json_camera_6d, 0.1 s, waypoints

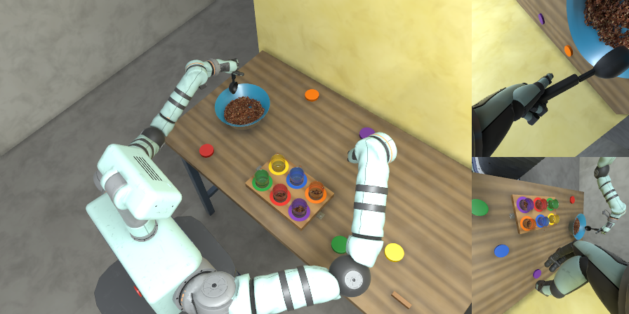R 373 13 1088, 69 17 70, -68 -17 71, 26, tips 13 20 104, 17 59 105, 4 59 105. L -6 -380 1519, 22 -58 78, -97 -12 19, 0, tips 55 -81 66, 19 -34 51, 4 -35 46. Base. Camera 1292, -13 -54 -83
{"right": {"position": [0.373, 0.013, 1.088], "rotation": [-0.235, 0.972, 0.000, -0.681, -0.165, 0.713], "gripper": 0.026, "thumb": [0.013, 0.020, 0.104], "index": [0.017, 0.059, 0.105], "middle": [0.004, 0.059, 0.105]}, "left": {"position": [-0.006, -0.380, 1.519], "rotation": [0.013, 0.806, 0.591, -0.974, -0.123, 0.189], "gripper": 0.000, "thumb": [0.055, -0.081, 0.066], "index": [0.019, -0.034, 0.051], "middle": [0.004, -0.035, 0.046]}, "base": [0.000, 0.000, 0.000]}

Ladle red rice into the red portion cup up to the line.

{"right": {"position": [0.373, 0.013, 1.088], "rotation": [-0.239, 0.971, 0.006, -0.683, -0.172, 0.710], "gripper": 0.026, "thumb": [0.012, 0.020, 0.105], "index": [0.017, 0.059, 0.105], "middle": [0.004, 0.059, 0.105]}, "left": {"position": [0.006, -0.364, 1.548], "rotation": [0.018, 0.806, 0.592, -0.978, -0.109, 0.177], "gripper": 0.000, "thumb": [0.054, -0.080, 0.067], "index": [0.020, -0.036, 0.048], "middle": [0.004, -0.040, 0.045]}, "base": [0.000, 0.000, 0.000]}
